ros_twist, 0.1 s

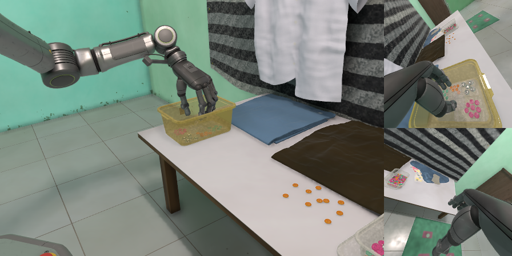R 567 -451 341, 0 0 -100, 100 0 0, 114, tips 18 -13 147, 25 124 148, 5 125 149, -15 125 145, -33 123 122. L 593 545 70, 0 0 -100, -61 79 0, 40, tips 18 -27 148, 25 -85 150, 5 -85 149, -15 -86 145, -32 -88 130. Camera 416 -403 454, 16 90 -41, 98 -21 -8

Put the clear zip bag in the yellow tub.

right_twist: {linear: {x: 0.000, y: 0.000, z: 0.000}, angular: {x: 0.00, y: 0.00, z: 0.00}}
right_gripper: {position: 0.114}
right_thumb: {thumb_x: 0.000, thumb_y: 0.000, thumb_z: 0.000}
right_index: {index_x: 0.000, index_y: 0.000, index_z: 0.000}
right_middle: {middle_x: 0.000, middle_y: 0.000, middle_z: 0.000}
right_ring: {ring_x: 0.000, ring_y: 0.000, ring_z: 0.000}
right_little: {little_x: 0.000, little_y: 0.000, little_z: 0.000}
left_twist: {linear: {x: 0.002, y: 0.006, z: 0.189}, angular: {x: 0.00, y: 0.00, z: 0.00}}
left_gripper: {position: 0.048}
left_thumb: {thumb_x: 0.000, thumb_y: 0.000, thumb_z: 0.000}
left_index: {index_x: 0.000, index_y: 0.000, index_z: 0.000}
left_middle: {middle_x: 0.000, middle_y: 0.000, middle_z: 0.000}
left_ring: {ring_x: 0.000, ring_y: 0.000, ring_z: 0.000}
left_little: {little_x: 0.000, little_y: 0.000, little_z: 0.000}
